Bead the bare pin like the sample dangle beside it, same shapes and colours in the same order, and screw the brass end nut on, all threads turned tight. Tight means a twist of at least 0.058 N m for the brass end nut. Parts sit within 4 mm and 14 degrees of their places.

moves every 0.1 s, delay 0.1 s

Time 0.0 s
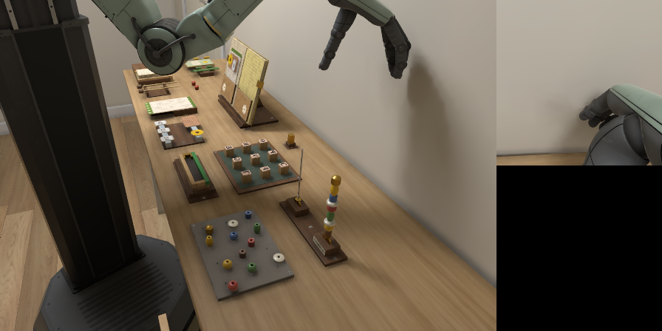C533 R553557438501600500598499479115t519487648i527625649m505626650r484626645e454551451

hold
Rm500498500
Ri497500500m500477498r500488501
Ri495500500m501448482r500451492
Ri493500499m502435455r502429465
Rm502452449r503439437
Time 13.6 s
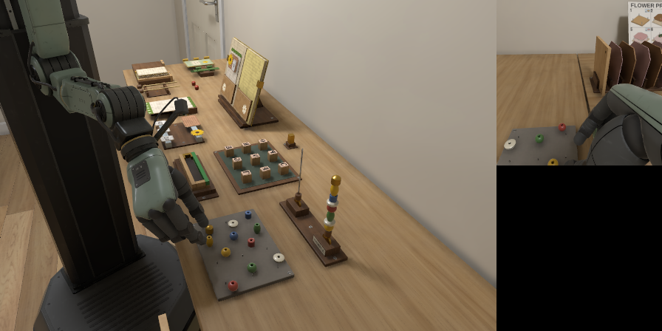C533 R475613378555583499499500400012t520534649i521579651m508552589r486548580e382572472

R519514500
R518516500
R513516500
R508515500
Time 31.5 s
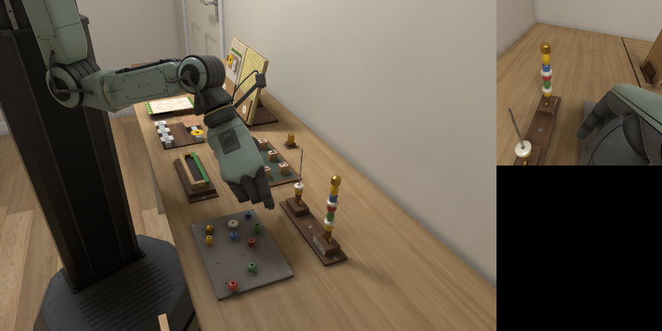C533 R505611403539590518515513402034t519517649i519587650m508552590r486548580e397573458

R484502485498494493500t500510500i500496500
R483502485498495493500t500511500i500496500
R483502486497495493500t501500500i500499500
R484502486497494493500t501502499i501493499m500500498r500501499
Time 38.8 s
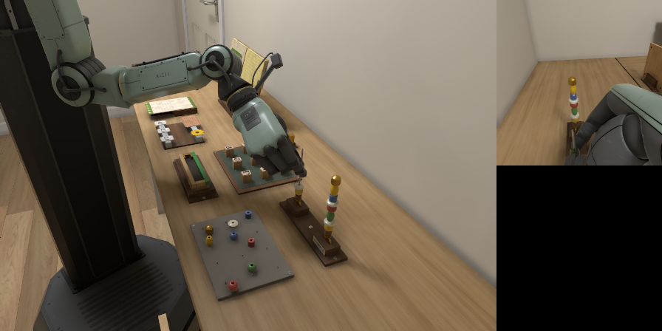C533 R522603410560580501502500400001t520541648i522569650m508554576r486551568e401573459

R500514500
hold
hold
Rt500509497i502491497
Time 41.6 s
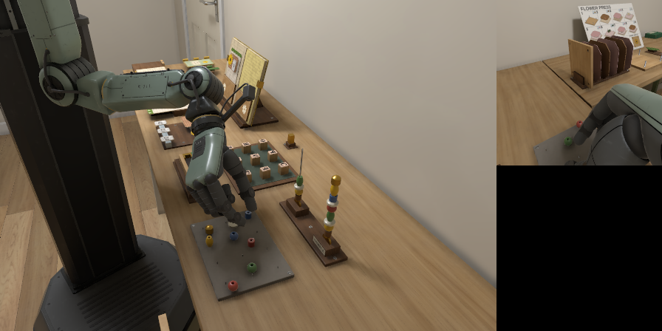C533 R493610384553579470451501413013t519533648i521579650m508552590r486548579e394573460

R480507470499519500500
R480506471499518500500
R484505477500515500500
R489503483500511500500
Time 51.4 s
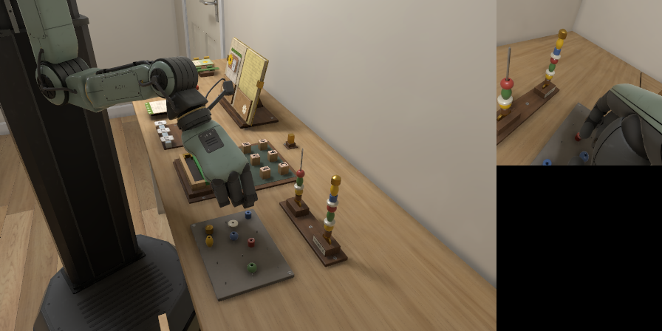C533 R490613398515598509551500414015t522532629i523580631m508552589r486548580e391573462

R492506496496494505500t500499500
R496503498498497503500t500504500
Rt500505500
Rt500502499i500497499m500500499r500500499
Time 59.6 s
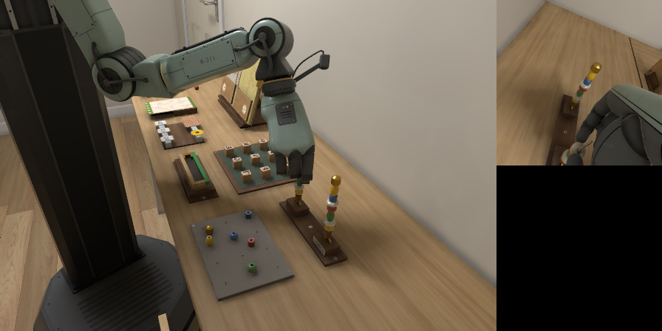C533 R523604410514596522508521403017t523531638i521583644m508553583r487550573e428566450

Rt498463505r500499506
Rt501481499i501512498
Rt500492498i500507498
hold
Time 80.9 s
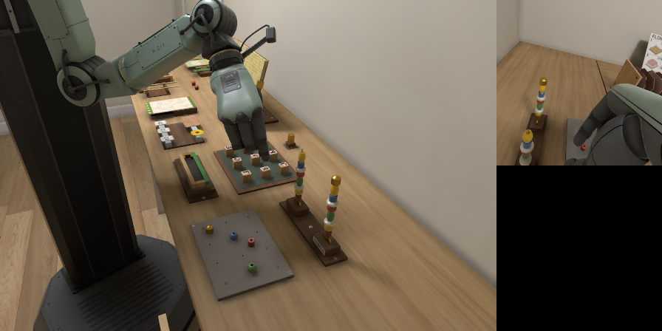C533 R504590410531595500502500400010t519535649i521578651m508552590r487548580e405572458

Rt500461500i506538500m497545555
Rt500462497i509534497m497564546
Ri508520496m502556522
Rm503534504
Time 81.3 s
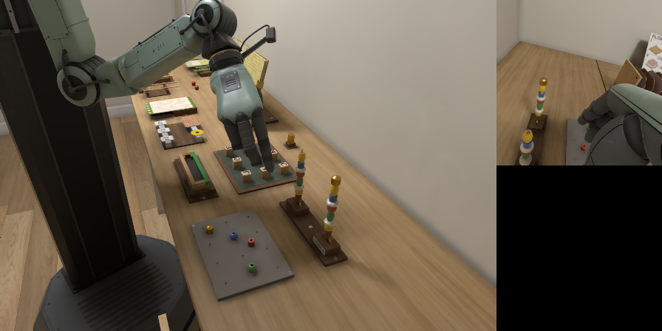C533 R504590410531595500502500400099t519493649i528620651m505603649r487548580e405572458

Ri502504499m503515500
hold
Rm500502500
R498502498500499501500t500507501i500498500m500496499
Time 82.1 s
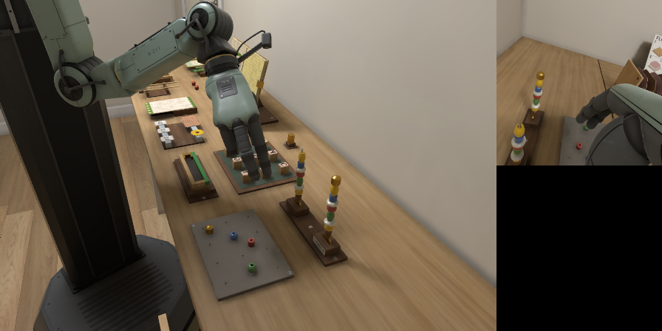C533 R500592408527596502507500400097t519499649i531614650m508617650r487548580e403572458

R487509492500495504500t500511500i500492500m500489500
R487509492499495504500t500511500i500490500m500489500
R488509492499496504500t500511500i500489500m500489500
R488509492499496504500t500510500i500489500m500489500
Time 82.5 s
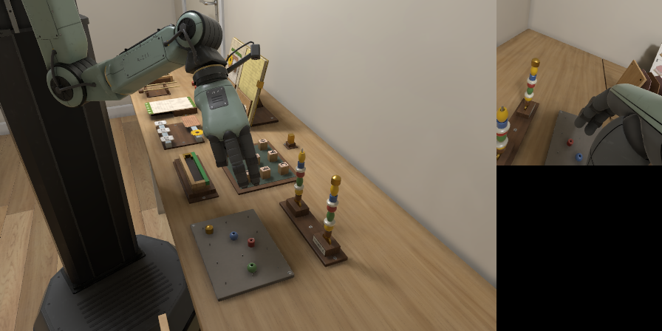C533 R494596404521598503514500401072t519512649i530604650m508604650r487548580e399573458

R487510493499495504500t500509500i500489500m500489500
R487509492499495504500t500508500i500489500m500488500
R487509492499495504500t500508500i500489500m500488500
R487510492499495504500t500509500i500489500m500489500
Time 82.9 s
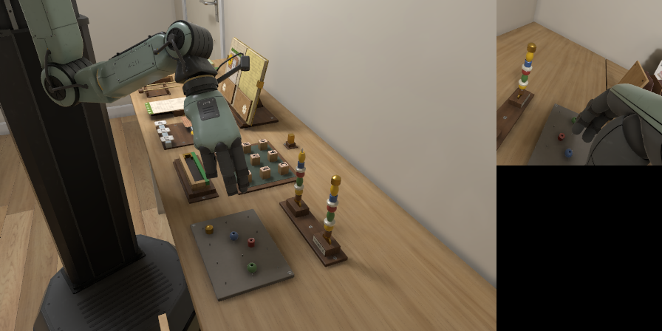C533 R488600401514599503522500402047t519523649i530590650m508589650r487548580e395573459

R488509492499495504500t500509500i500489500m500489500
R488509492499496504500t500509500i500495500m500495500
R487509493498496504500t500504500i500495500m500496500
R487509493498495504500t500500499i500499500m500499500
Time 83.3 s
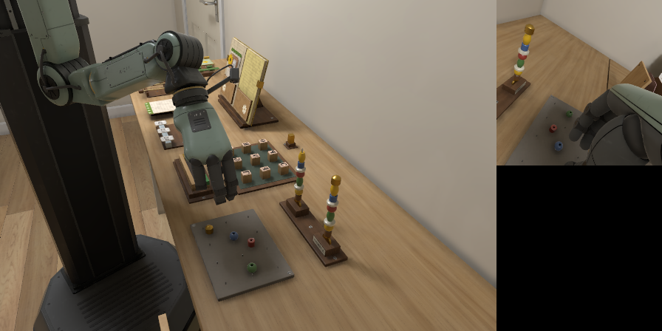C533 R483605397508600503529500404026t519534649i530579650m508578650r487548580e392573461

R487509493498495504500t500503499i500496499m500497499r500500499
R488509492499495504500t500501500i500499500m500499500r500500501
R489508493499496503500t500501500i500499500r499500500
R492506495499497502500t501505499i500497500m500498500r500500498
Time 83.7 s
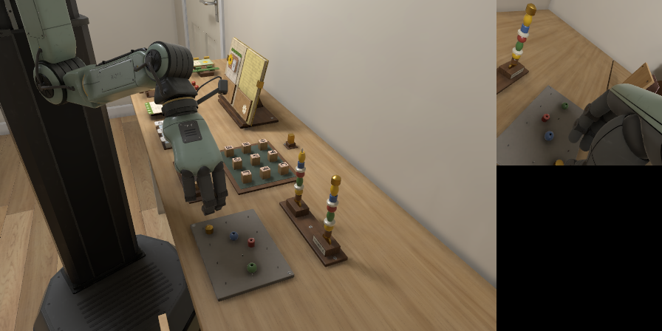C533 R477609394502600501536500407022t519535648i530576650m508576649r487548580e389573462

R496504498t500501500i501500500m500501500r500500499
Ri500501500m500501500r500500501
R500500500t500498501
Rr500500501
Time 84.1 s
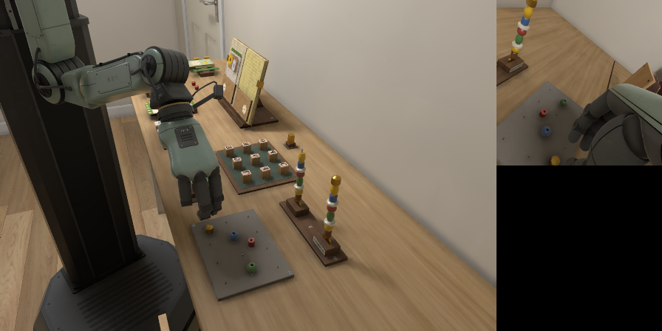C533 R475610393501600500538500408021t520537648i531576650m508577650r486548579e388573463

R501503500t500499500
R502512501
R502519501
R502521501
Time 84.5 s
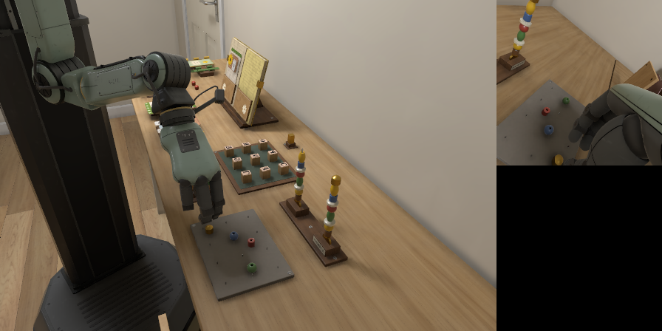C533 R476614393500600500538500408022t520536649i530577650m508577650r486548580e388573463

R502519500
R501517500
R501514500
R500512501
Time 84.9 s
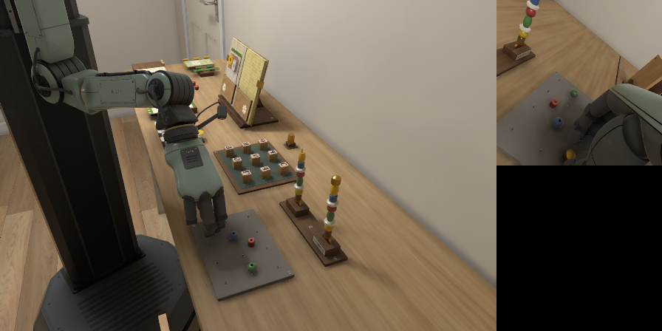C533 R476622393500600500538500407022t520535648i530577650m508577650r486548580e387573464

R500508500
R500504500
hold
hold
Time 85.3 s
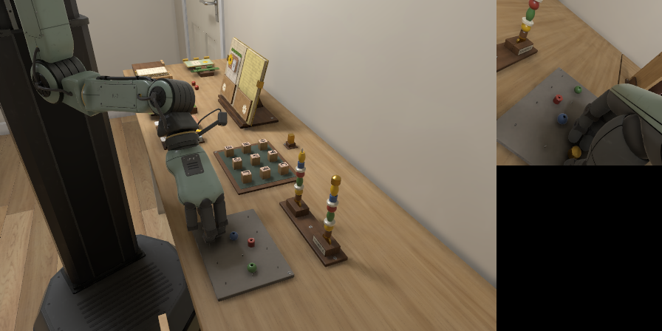C533 R477625393500600500538500407022t520535648i530577650m508577650r486548580e387573464

Rt500501500i500499500m500499500
Rt500504500i500495500m500496500
Rm500495500
Rt500504500i500495500m500495500
Rt500504500i500495500m500495500
Rt500504500i500495500m500495500
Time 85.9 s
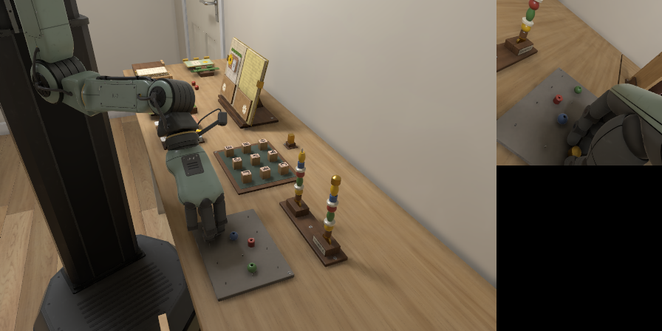C533 R477625393501600500538500407013t520540648i531571650m508572650r486548580e387573464

Rt500504500i500495500m500495500
Rt500499500i500499500m500498500
Rt500504499i500498499m500499499r500500499
Rt500508497i499497498m500498498r500500497
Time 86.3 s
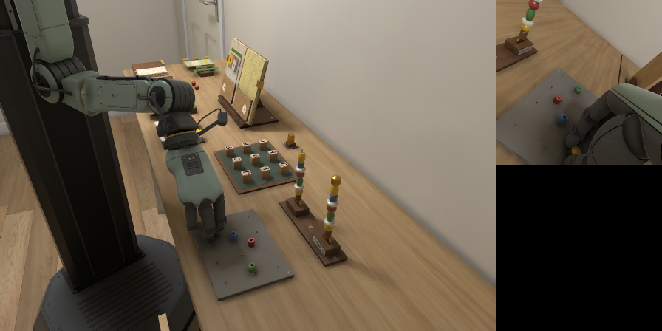C533 R477625393501600500538500407009t520540649i531568650m508568650r486548580e387573464

R500500500t501510497i499496498m500497498r500500496
R500495500i499496499
R500488500m500496499r500500496
R501480500500499501500i499495499
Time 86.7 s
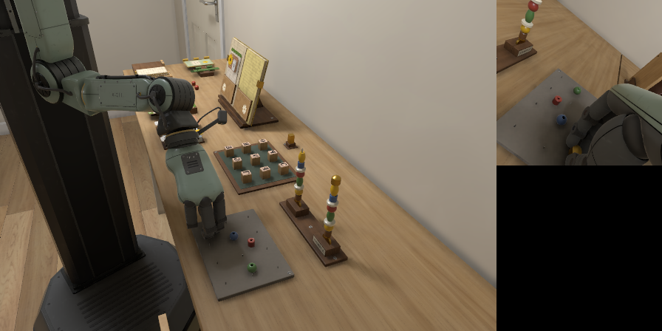C533 R477623393501600500538500407006t520543648i531568650m508569649r486548576e387573464

R503473500500497501500r500500497
R512473500500492500500r500501497
R521476500500485500500
R525481501500482500500r500501497
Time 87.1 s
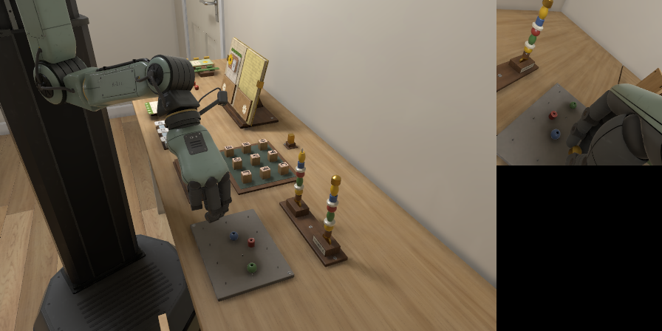C533 R480612393500600500546500411006t520543648i531568650m508568650r486549572e389573462

R525484501500481500500
R525486500500481500500r500501497
R525486500500481500500
R525486501500482500500
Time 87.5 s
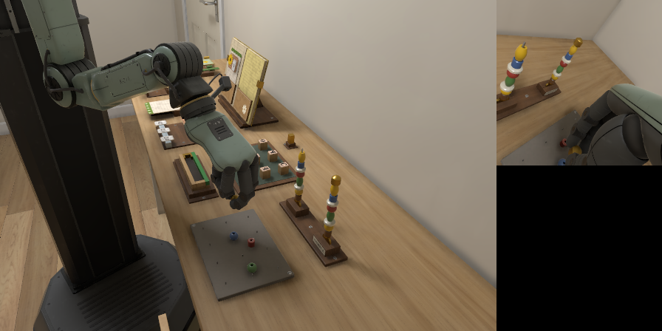C533 R491605394500600499570500429006t520543648i531568650m508568650r486550569e397573458

R525486501501482499500r500502499
R525485500501481499500
R525486500500481500500
R526486500500482500500
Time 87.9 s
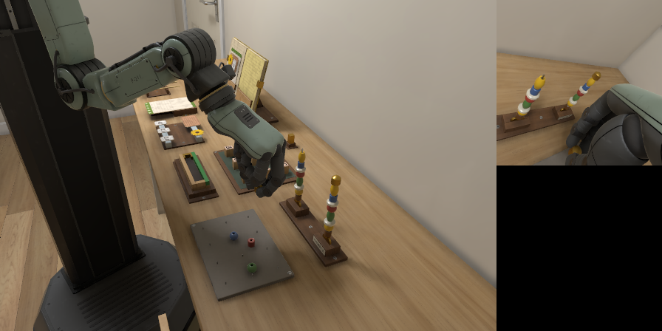C533 R503599394500600500588500452006t520543648i531568650m508568650r486552567e406572451

R525486501501482499500
R525485501501481499500
R525484502500481500500
R525482506500482500500
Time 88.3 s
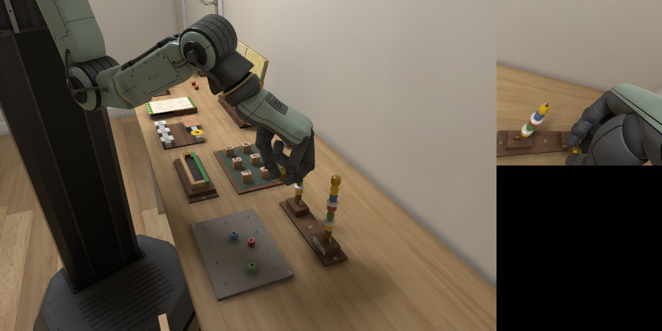C533 R514593394500600500598500479006t520543648i531568650m508568650r486552567e417568443

R524480511500483500500
R517480516501487500500
R508482518501493499500
R502490512
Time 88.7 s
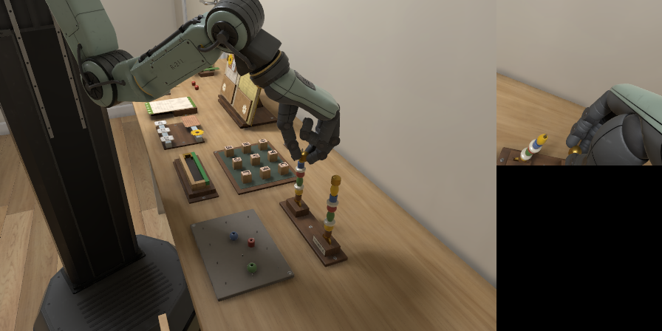C533 R523585400499600500600501501006t520543648i531568650m508568650r486552567e427564437

R500496504
hold
hold
R500501500
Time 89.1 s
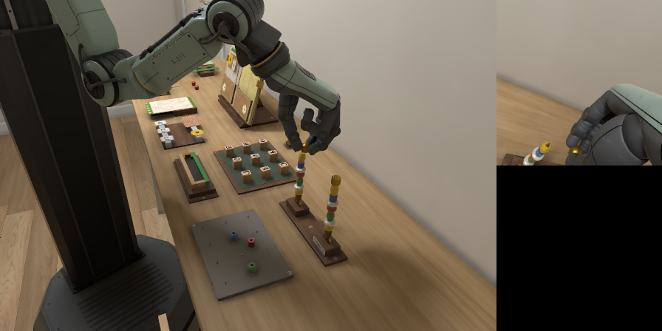C533 R523583402500600500600500502006t520543648i531568650m508568650r486552567e428564438

hold
R500500505
R500500515
R500501521
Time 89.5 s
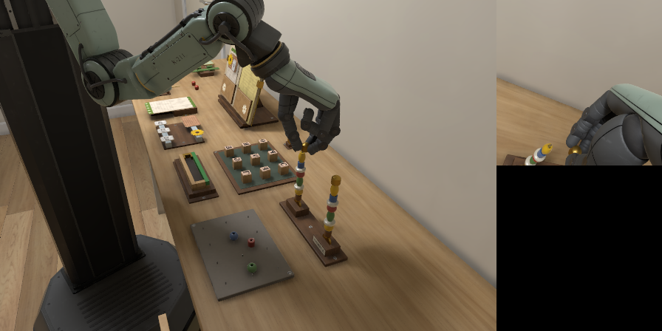C533 R523583404500600500600500501006t520543648i531568650m508568650r486552567e428564438

R500505519
R500508513
R500507505
R500506501
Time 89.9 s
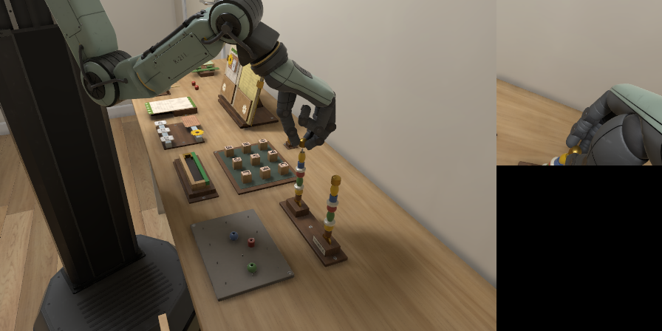C533 R523585411500600500600500502006t520543648i531568650m508568650r486552567e425566442

R500506500
R500505500
R499505499
R499504499
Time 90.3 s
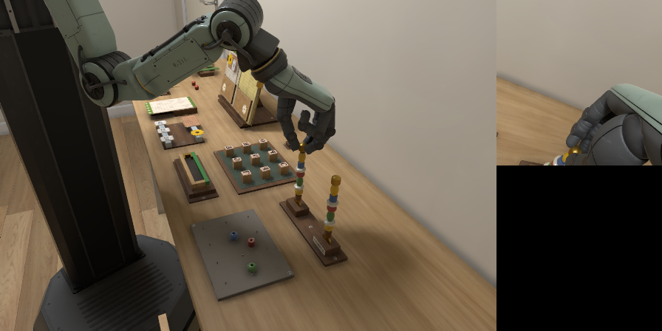C533 R523588411500600500600500502006t520543648i531568650m508568650r486552567e424566443

hold
hold
Rt500505498i500497499m499498499r500500501
Rt500496500i503502500m497503500r500499502
Rt499495500i504503500m497504500r500499503
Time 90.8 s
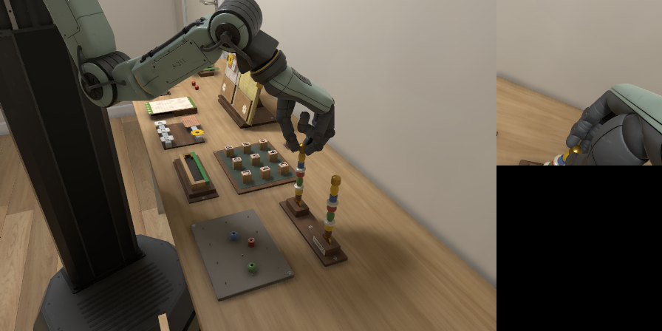C533 R523588411501600500600499502006t520543648i531568650m508568650r486552567e424566443

Rt497496500i504500500m500505500r500499503
Rt494499500i504497500m503505500r500500503
Rt492501500i503494500m506505500r500500502
Rt494503500i501494500m505503500r500500502
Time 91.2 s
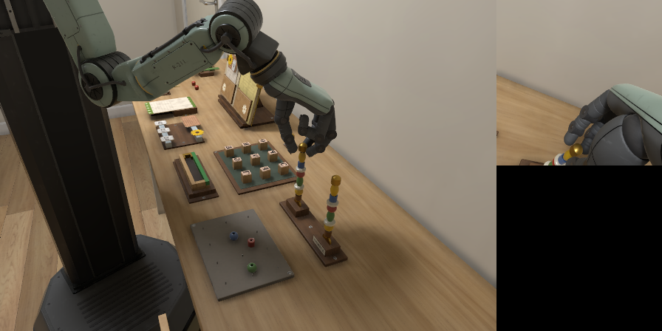C533 R523588411500600500600500502013t517538648i536568650m507573650r486551571e424566443

Rt498506500i499494500m504499500
Rt503510499i495494499m502493499
Rt505512498i494494498m500491498
Rt507509499i495498499m499491498r500500501
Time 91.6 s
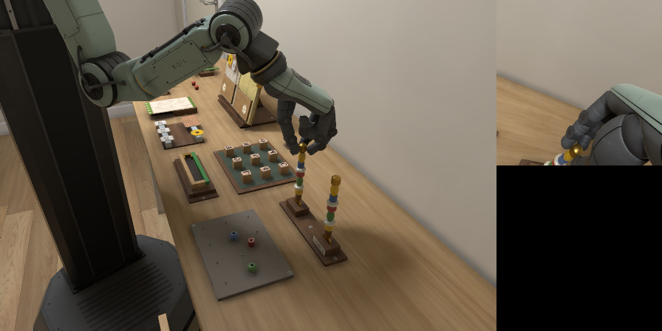C533 R523588411500600500600500502004t512544648i536561650m513574650r486551573e424566443

Rt507508498i497499499
Rt507508498i498499499m497492498
Rt507509497i497498498
Rt507509497i496498498m496492498
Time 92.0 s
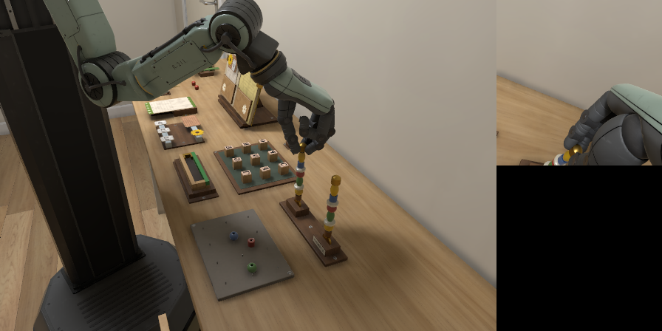C533 R523588411500600500600500502004t516544649i533564651m513570650r486551574e424566443

Rt507510497i495498498m496492498
Rt506511496m496492498
Rt505511496i496496497m498492498
Rt505511496i496495497m499493498
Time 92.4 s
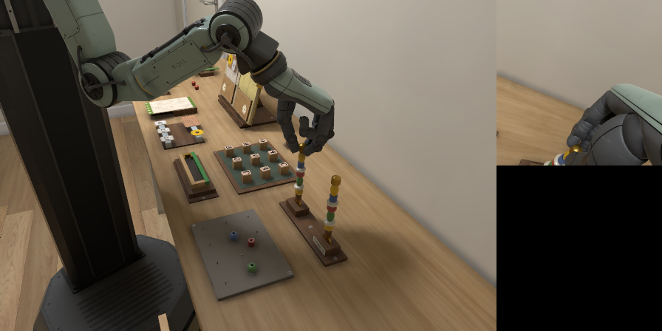C533 R523588411500600500600500502005t521543649i529569651m508566650r486551574e424566443

Rt504500499i498502499m498498500
Rt503497500i501504500m495500501
Rt502496500i503504500m495502501r500499501
Rt498496500i505501500m497504500
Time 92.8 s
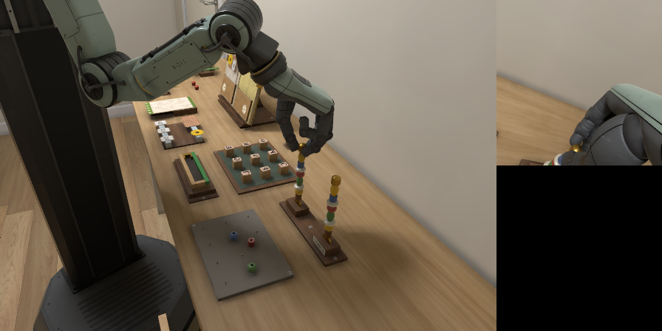C533 R523588411500600500600500502006t526542648i526573650m505563650r486551574e424566443

Rt492497500i507496500m502508500
Rt487499500i508490500m507510500
Rt486501500i506489500m510509500
Rt492504500i502491500m507504500
